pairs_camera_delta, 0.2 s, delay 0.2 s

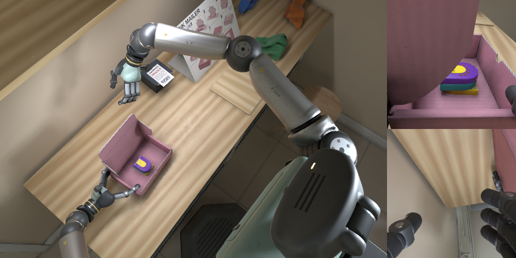R -279 -137 1022, -47 64 60, 64 72 -27, 65, tips 0 -43 144, 23 40 146, 0 40 146, -23 41 146. L -285 194 1104, 59 -61 53, 79 57 -23, 121, tips 0 71 145, 23 -68 147, 0 -68 147, -23 -68 147. Base. Camera 1999, 5 -40 -91

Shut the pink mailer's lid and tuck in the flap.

R: position x=-42 y=+52 z=-20 rotation rx=+0.3 ry=-14.2 rz=-10.8 grip=+1 thumb thumb_x=+0 thumb_y=+0 thumb_z=+0 index index_x=+0 index_y=+0 index_z=+0 middle middle_x=+0 middle_y=+0 middle_z=+0 ring ring_x=+0 ring_y=+0 ring_z=+0 | L: position x=+0 y=+5 z=+6 rotation rx=+0.9 ry=-1.2 rz=+0.5 grip=-2 thumb thumb_x=+0 thumb_y=-2 thumb_z=+0 index index_x=+0 index_y=+0 index_z=+0 middle middle_x=+0 middle_y=+0 middle_z=+0 ring ring_x=+0 ring_y=+0 ring_z=+0 | base forward=+0 left=+0 turn_left=+0.0
